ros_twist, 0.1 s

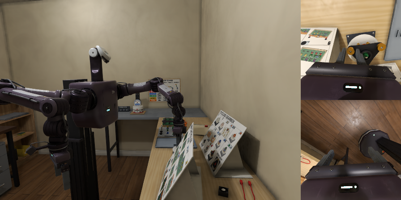R 161 -466 145, 0 0 -100, -84 55 0, 110. L 546 61 104, 0 0 -100, 5 100 0, 31. Base. Camera 682 -984 545, -28 95 -15, 96 28 -3

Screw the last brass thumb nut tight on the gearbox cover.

right_twist: {linear: {x: 0.000, y: 0.000, z: 0.000}, angular: {x: 0.00, y: 0.00, z: 0.00}}
right_gripper: {position: 0.110}
left_twist: {linear: {x: 0.000, y: 0.000, z: 0.000}, angular: {x: 0.00, y: 0.00, z: 0.00}}
left_gripper: {position: 0.000}
cmd_vel: {linear: {x: 0.000, y: 0.000}, angular: {z: 0.00}}
